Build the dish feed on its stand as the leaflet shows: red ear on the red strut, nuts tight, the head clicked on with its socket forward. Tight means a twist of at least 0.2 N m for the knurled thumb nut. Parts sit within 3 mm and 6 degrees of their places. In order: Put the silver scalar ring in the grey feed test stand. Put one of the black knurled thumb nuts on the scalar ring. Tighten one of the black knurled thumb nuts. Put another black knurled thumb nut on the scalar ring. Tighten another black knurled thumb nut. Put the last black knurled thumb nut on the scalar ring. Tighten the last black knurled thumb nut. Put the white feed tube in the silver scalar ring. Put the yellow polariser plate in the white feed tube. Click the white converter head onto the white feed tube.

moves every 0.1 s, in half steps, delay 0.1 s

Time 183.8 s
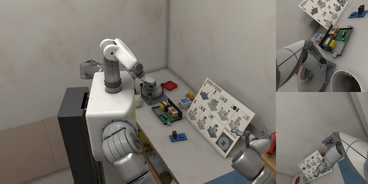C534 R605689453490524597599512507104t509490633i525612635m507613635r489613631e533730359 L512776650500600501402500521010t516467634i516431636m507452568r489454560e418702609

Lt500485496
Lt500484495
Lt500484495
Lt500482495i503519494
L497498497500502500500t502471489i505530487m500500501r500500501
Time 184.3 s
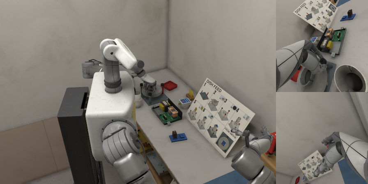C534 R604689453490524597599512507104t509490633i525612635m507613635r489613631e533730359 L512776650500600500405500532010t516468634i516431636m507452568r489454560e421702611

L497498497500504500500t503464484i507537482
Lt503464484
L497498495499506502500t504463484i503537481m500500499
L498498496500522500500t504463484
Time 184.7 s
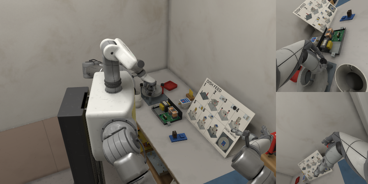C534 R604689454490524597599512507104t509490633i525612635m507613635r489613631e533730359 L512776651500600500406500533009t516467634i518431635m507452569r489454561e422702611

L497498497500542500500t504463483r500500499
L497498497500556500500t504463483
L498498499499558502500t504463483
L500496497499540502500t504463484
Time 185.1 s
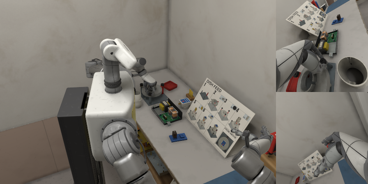C534 R604689453490524597599512507104t509490633i525612635m507613635r489613631e533730359 L512776651500600500414500551009t516467634i516431635m507452568r489454560e427703615

L498496496500518500500t504464484
Lt504463484
L497498497500502500500t504463483
Lt504463483
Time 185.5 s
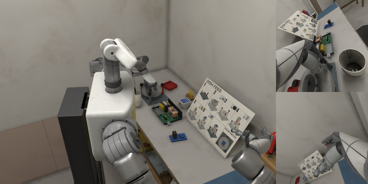C534 R604689454490524597599512507104t509490633i525612635m507613635r489613631e533730359 L512776651501600500428500569009t516467634i516431635m507452567r489454560e432703617

Lt504463483
L497498497500520500500t504463483
L497498497500544500500t504463483
L498498496500558500500t503463484
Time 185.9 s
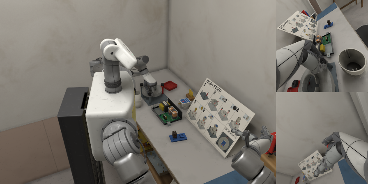C534 R604689453490524597599512507104t509490633i525612635m507613635r489613631e533730359 L512776651501600500431500572009t516467634i516431635m507452567r489454560e433703617

L500498497502558501500t503463484e557490526
L501496498502542501500t503463484
Lt503464484
L503498500t503464484
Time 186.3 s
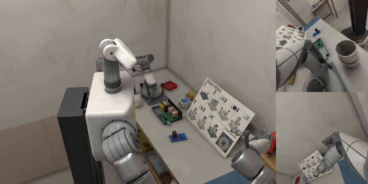C534 R604689453490524597599511507104t509490633i525612635m507613635r489613631e533730359 L511776650500600500461500592009t516466634i516431635m507452567r489454560e442702621

Lt503464484
Lt502469487i506533486
Lt501486496i502514496
L503496500t500501500i500499500
hold
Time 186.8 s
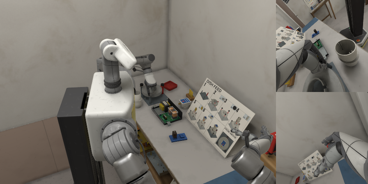C534 R604689453490524597599511507104t509490633i525612635m507613635r489613631e533730359 L511776650500600500462500593009t516467634i516431635m507452567r489454560e443701622

L503494497
L500494497t500500499i500500499
L498492499t500501500i500498500
L498482499t499506500i500494500m500500502r500501502
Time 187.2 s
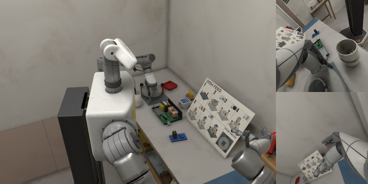C534 R604689453490524597599512507104t509490633i525612635m507613635r489613631e533730359 L512775650500600500463500593013t515470634i516429635m507452567r489454560e443701622

L497468497t499507500i500493500m500501506r500501506
L497450497t499504500i500496500m500501509r500501507
L498434499i500499500m500501508r500501506
L500434497i500501500m500500506r500501505
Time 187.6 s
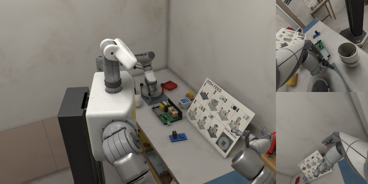C534 R604689453490524597599512507104t509490633i525612635m507613635r489613631e533730359 L512771650500600500463500593021t514475634i516423635m507453571r489455564e441698622

L498444499m500500502r500501504
L498464499m500500502r500501503
hold
Lm499500502
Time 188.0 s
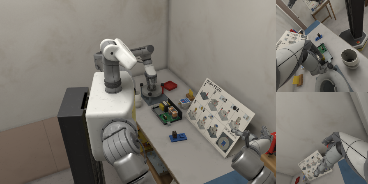C534 R604689453490523597599512507104t509490633i525612635m507613635r489613631e533730359 L512759651500600501463499593021t514475634i516423635m507453578r489456570e439693623

hold
hold
L497496497t500502501i500497501m500500503
Lt498511502i501489502m499498517
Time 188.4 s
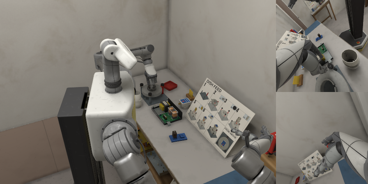C534 R604689453490524597599512507104t509490633i525612635m507613635r489613631e533730359 L512758651500600500463500593021t514475634i516423635m506453580r489457571e439693623

Lt496524501i504475501m499480541
Lt495529499i506472499m498453550
Lt496524497m501443536
Li505489498m502454513
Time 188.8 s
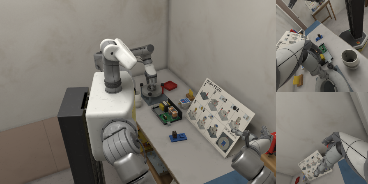C534 R604689453490524597599512507104t509490633i525612635m507613635r489613631e533730359 L512758650500600500463500593077t510502635i521395636m505423630r489457571e439693623

Li504495499m502475501
hold
hold
L498484499
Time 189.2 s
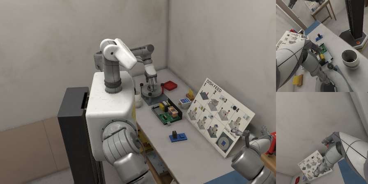C534 R604689453490524597599512507104t509490633i525612635m507613635r489613631e533730359 L512758650500600500463500593104t509510633i526388635m507388635r489457571e439693623

L497464497e501480506
L491444495503494500500e482468500
L484436492505486497500e461470491
L472456487512474495500
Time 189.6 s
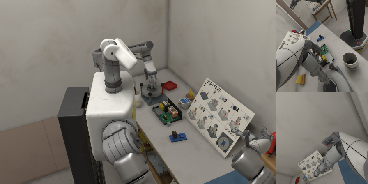C534 R604689454490524597599512507104t509490633i525612635m507613635r489613631e533730359 L511750650500600502460499592104t509510633i526388635m507387635r489457571e437689623

L460484485518462491500e412518453
L453502485520454488500e402558433
L451506483520452485500t500497501i500503501m500501500e411592416
L451508483520452482500t501494501i500506501m500505500e424610404
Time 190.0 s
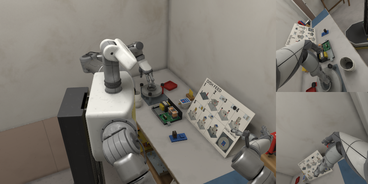C534 R604689453490523597599511507104t509490633i525612635m507613635r489613631e533730359 L504747648504599515436491577104t509510633i526388635m507387635r489457571e421692614

L453510482518454481500t501491500i500509500m500508500e435602397
L454510483518456481500t502489500i500510500m500510500e442580398
L456508484517458480500t502491499i500509499m500511500
L460512485515462481500t500494501i500503500m500505500
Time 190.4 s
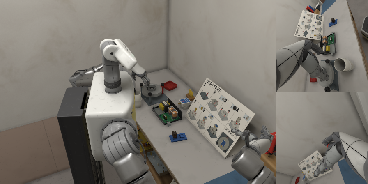C534 R604689453490524597599512507104t509490633i525612635m507613635r489613631e533730359 L496749646509596528416492554088t510500634i526398636m507395635r489457571e406712594

L466518488512468482500t500499500m500501500
L476532491509478486500t500499500i500501500m500501500
L487544494506490492500t500492500i499505500m500505500
L494542498503496497500t500501500i500501500m500501500
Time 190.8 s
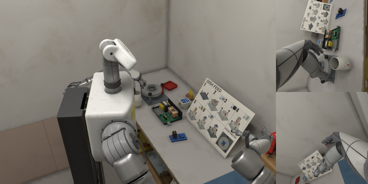C534 R604689453490523597599512507104t509490633i525612635m507613635r489613631e533730359 L489753644513591539405500533078t511495634i526401635m507400635r489457571e400722576

L497530500t500501500i500500501m500501500
L497518497i500499500
L497508497
L498502499
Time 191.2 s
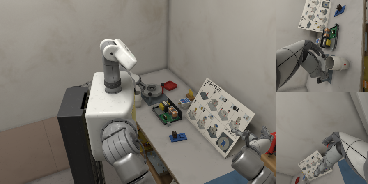C534 R604689453490524597599512507104t509490633i525612635m507613635r489613631e533730359 L489760644513591540405500531075t511495634i525404636m507403635r489457571e401726572

hold
hold
hold
L498510499
L498524499
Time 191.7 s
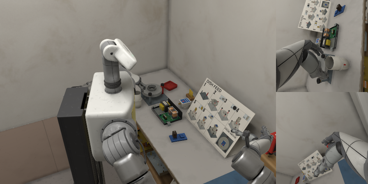C534 R604689453490524597599512507104t509490633i525612635m507613635r489613631e533730359 L489760644513591540405500531075t511495634i525404635m507403635r489457571e401726572

L498534499
L498536499
L498536499502500501500
L497532497t500499500i500501500m500502500
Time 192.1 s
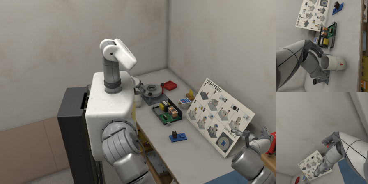C534 R604689453490524597599512507104t509490633i525612635m507613635r489613631e533730359 L489768644513591540405500531075t511495634i525404635m507403635r489457571e402729570

L498524499t500497500e509518489
L498518499t500488500i500506500m500506500r500500498
L498510499t500499500i501500500m500501500r500500501
Li500501500r500500501
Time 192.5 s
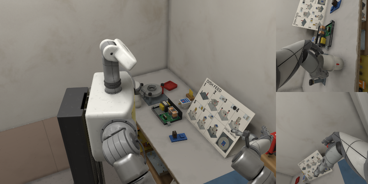C534 R604689453490524597599512507104t509490633i525612635m507613635r489613631e533730359 L489773644513591540405500531065t512488634i525407635m507407635r489457570e404732568

Lt499505500i500499500r500500501
Lt500498500i500502500m500502500
Lt501496500i500505500m500505500
hold
Lt501496500i500505500m500505500
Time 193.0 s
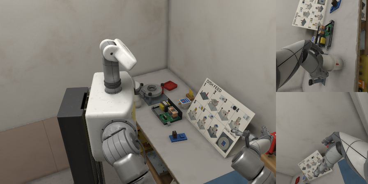C534 R604689453490524597599512507104t509490633i525612635m507613635r489613631e533730359 L489773644513591540405500531068t512491634i526407635m507407635r489457571e404732568

Lt501496500i500505500m500505500
Lt501496500i500505500m500505500
Lt501496500i500505500m500505500
Lt500501500i500505500m500505500
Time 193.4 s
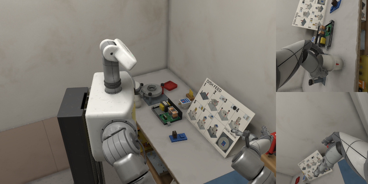C534 R604689453490524597599512507104t509490633i525612635m507613635r489613631e533730359 L489773644513591540405500531054t513485634i526415636m507415635r489457571e404732568

Lt500494500i500503500m500502500
Lt501481497i499507499m500507498r500500497
Lt503468494i499512498m500511497
Lt503468492i498514497m500514495r500500497
Lt503467492i498518496m499517495r500500497
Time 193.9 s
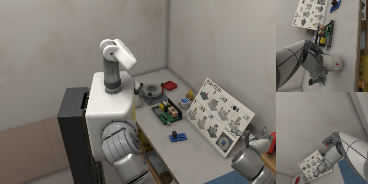C534 R604689453490524597599512507104t509490633i525612635m507613635r489613631e533730359 L489773644513591540405500531051t513483634i526416636m507416635r489457569e404732568

Lt503468492r500500497
Lt503468492r500500497
Lt503467492r500499497
Lt503467492i499517497r500499497
L498494499t502467492r500499497
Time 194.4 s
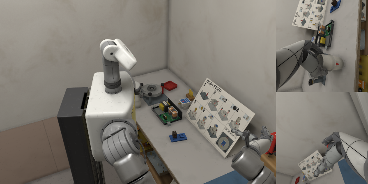C534 R604689453490524597599512507104t509490633i525612635m507613635r489613631e533730359 L489773644513591540405500531050t513483634i525417635m506417635r489456565e404732568

L498478499t502467492r500499497
L498456499t502467492
L498430499t502467492r500499499
L498408499t502467492r500498499
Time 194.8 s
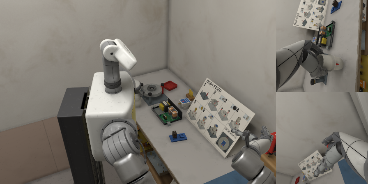C534 R604689453490524597599512507104t509490633i525612635m507613635r489613631e533730359 L489770644513591540405500531050t513483634i526417635m506417635r489455561e403730569

L497388500t502467492e482454532
L502378501t502467492i498517497e496466536
L514380514t502467492e518478554
L533392532498502499500t502467492e530472577
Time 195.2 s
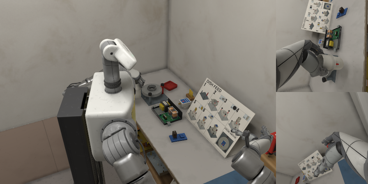C534 R604689453490523597599512507104t509490633i525612635m507613635r489613631e533730359 L489751644513590541405499531050t513483634i526417635m506417635r489453560e400722576

L559432561500504500500t502467492m500516496
L580470582500506500500t502467492
L590494589500506500500t502467492
L585500585500506500500t502467492
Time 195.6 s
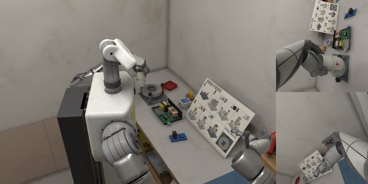C534 R604689453490523597599512507104t509490633i525612635m507613635r489613631e533730359 L500733655514591540406500533050t513483634i526417635m507417635r489453560e409717594

L566518567t502467492
L547536547503502500500t502467492
L523550522t502467492
L506552505t502467492
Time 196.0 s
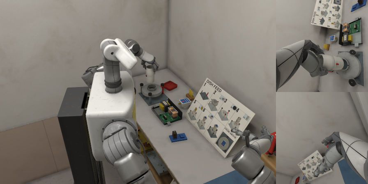C534 R605689454490524597599512507104t509490633i525612635m507613635r489613631e533730359 L515737670514591538407499536050t513483634i526417635m507417635r489453560e424714607

L497544497t502467492
L497530497t502467492
L497516497t502467492
L498508499t502467492
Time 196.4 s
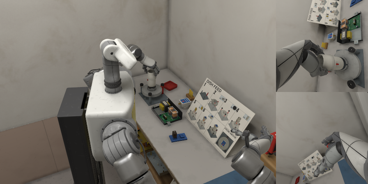C534 R604689453490524597599512507104t509490633i525612635m507613635r489613631e533730359 L516745671515591539407499536050t513483634i526417635m507417635r489453560e425718605

Lt502467492
Lt502467492
Lt502467492
Lt502467492
Lt502467492
Lt502467492
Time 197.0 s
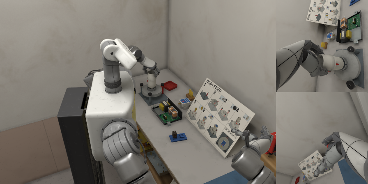C534 R604689453490524597599512507104t509490633i525612635m507613635r489613631e533730359 L516747671515591539407499536050t513483634i526417635m507417635r489453560e425719605

L498496496t502467492
Lt502467492
Lt502467492
L497496497t502467492
Lt502467492
Lt502467492
L498498499t502467492
L497500500498502499500t502467492
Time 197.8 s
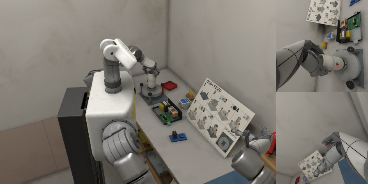C534 R604689453490524597599512507104t509490633i525612635m507613635r489613631e533730359 L516747671515591539407499536050t513483634i526417635m507417635r489453560e425719605

L499502502t502467492
L498502499t502467492
L500502497t502467492
L497504497t502467492
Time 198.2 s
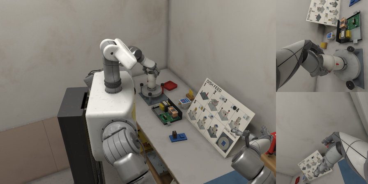C534 R604689453490524597599512507104t509490633i525612635m507613635r489613631e533730359 L516749672515591538407500537050t513483634i526417635m507417635r489453560e425719605

L497508497t502467492
L497508497t502467492
L500508497t502467492
L500508497t502467492
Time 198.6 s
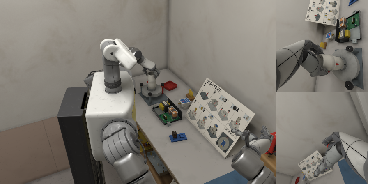C534 R604689453490524597599512507104t509490633i525612635m507613635r489613631e533730359 L516750672515591538407500537050t513483634i526417635m507417635r489453560e426720604

L498508499t502467492
L497506497t502467492
L497506497t502467492
L497508497t502467492
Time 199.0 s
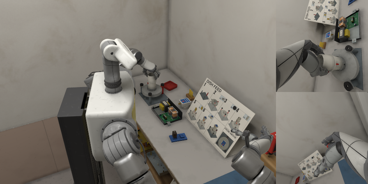C534 R604689453490524597599512507104t509490633i525612635m507613635r489613631e533730359 L516753672515591538407500537050t513483634i526417635m507417635r489453560e426721604

L497508497t502467492
L497508497t502467492
L497508497t502467492
L498508499t502467492
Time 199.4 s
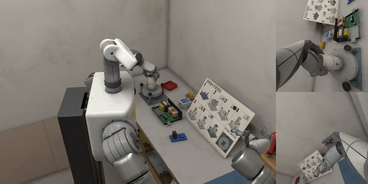C534 R604689453490524597599512507104t509490633i525612635m507613635r489613631e533730359 L516755672515591538407500537050t513483634i526417635m507417635r489453560e426722603

L500506497t502467492
L500506497t502467492
L497506497t502467492
L497508497t502467492
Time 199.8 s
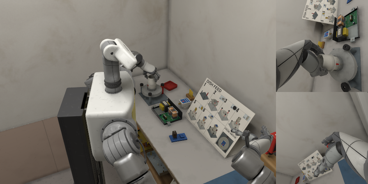C534 R604689453490524597599512507104t509490633i525612635m507613635r489613631e533730359 L516757672515591538407500537050t513483634i526417635m507417635r489453560e426723603

L497508497t502467492
L498508499t502467492
L498508499t502467492
L498508496t502467492
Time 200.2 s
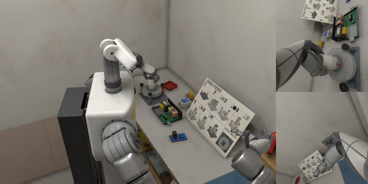C534 R604689453490524597599512507104t509490633i525612635m507613635r489613631e533730359 L516760672515591538407500537050t513483634i526417635m507417635r489453560e426724602

L498506496t502467492
L497506497t502467492
L498508499t502467492
L498508499t502467492
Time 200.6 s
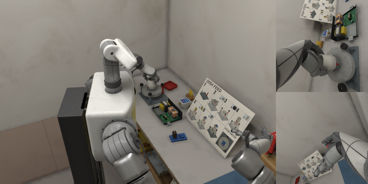C534 R604689453490524597599512507104t509490633i525612635m507613635r489613631e533730359 L516762672515591538407500537050t513483634i526417635m507417635r489453560e427725602

L498506499t502467492
L497506497t502467492
L498508496t502467492
L497508497t502467492
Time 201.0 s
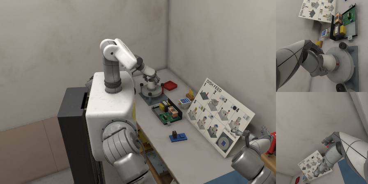C534 R604689453490524597599512507104t509490633i525612635m507613635r489613631e533730359 L516764672515591538407500537050t513483634i526417635m507417635r489453560e427726601

L498504499t502467492
Lt502467492
Lt502467492
Lt502467492
Lt502467492
Lt500483497i499509499m500508498
